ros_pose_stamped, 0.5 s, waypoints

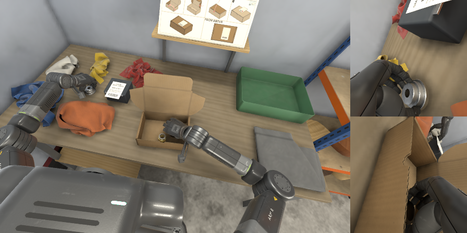R 514 -32 23, 43 -4 -90, 24 97 6, 46, tips 15 17 125, 21 79 126, 4 77 125, -12 72 122, -28 74 109. L 679 503 23, 19 29 -94, -91 41 -5, 42, tips 15 -19 124, 21 -77 125, 4 -75 125, -12 -70 122, -27 -72 109. Base. Camera 133 -66 734, 55 6 -83, 19 -98 6
right_pose: {position: {x: 0.5138, y: -0.0317, z: 0.0227}, orientation: {x: 0.125, y: 0.968, z: 0.005, w: 0.220}}
right_gripper: {position: 0.0460}
right_thumb: {thumb_x: 0.0150, thumb_y: 0.0168, thumb_z: 0.1246}
right_index: {index_x: 0.0213, index_y: 0.0789, index_z: 0.1255}
right_middle: {middle_x: 0.0037, middle_y: 0.0768, middle_z: 0.1251}
right_ring: {ring_x: -0.0121, ring_y: 0.0724, ring_z: 0.1216}
right_little: {little_x: -0.0276, little_y: 0.0741, little_z: 0.1090}
left_pose: {position: {x: 0.6794, y: 0.5033, z: 0.0228}, orientation: {x: -0.538, y: 0.824, z: 0.073, w: 0.160}}
left_gripper: {position: 0.0416}
left_thumb: {thumb_x: 0.0146, thumb_y: -0.0191, thumb_z: 0.1239}
left_index: {index_x: 0.0210, index_y: -0.0770, index_z: 0.1254}
left_middle: {middle_x: 0.0038, middle_y: -0.0745, middle_z: 0.1247}
left_ring: {ring_x: -0.0123, ring_y: -0.0699, ring_z: 0.1218}
left_little: {little_x: -0.0273, little_y: -0.0719, little_z: 0.1092}
base: {forward: 0.0000, left: 0.0000, turn_left: 0.000}

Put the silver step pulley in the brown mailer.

right_pose: {position: {x: 0.5142, y: -0.0317, z: 0.0215}, orientation: {x: 0.124, y: 0.968, z: 0.004, w: 0.219}}
right_gripper: {position: 0.0325}
right_thumb: {thumb_x: 0.0150, thumb_y: 0.0167, thumb_z: 0.1246}
right_index: {index_x: 0.0212, index_y: 0.0790, index_z: 0.1256}
right_middle: {middle_x: 0.0036, middle_y: 0.0768, middle_z: 0.1251}
right_little: {little_x: -0.0276, little_y: 0.0739, little_z: 0.1089}
left_pose: {position: {x: 0.6765, y: 0.4937, z: 0.0626}, orientation: {x: -0.521, y: 0.835, z: 0.069, w: 0.162}}
left_gripper: {position: 0.0269}
left_thumb: {thumb_x: 0.0173, thumb_y: -0.0335, thumb_z: 0.1210}
left_index: {index_x: 0.0203, index_y: -0.0654, index_z: 0.1241}
left_middle: {middle_x: 0.0040, middle_y: -0.0715, middle_z: 0.1240}
left_ring: {ring_x: -0.0124, ring_y: -0.0696, ring_z: 0.1218}
left_little: {little_x: -0.0274, little_y: -0.0715, little_z: 0.1092}
base: {forward: 0.0000, left: 0.0001, turn_left: 0.000}
